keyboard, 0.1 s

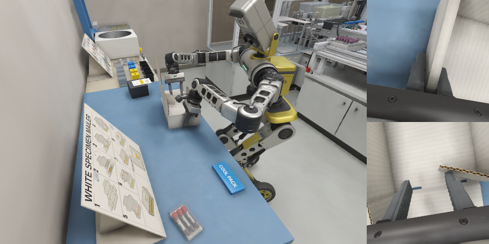R -53 562 1036, 11 88 -46, -97 0 -25, 50. L -12 595 807, -36 93 -8, -24 0 97, 10. Base. Camera 1399, -2 59 81, 100 3 0

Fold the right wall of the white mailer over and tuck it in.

R> a5 w22 z3 L> x3
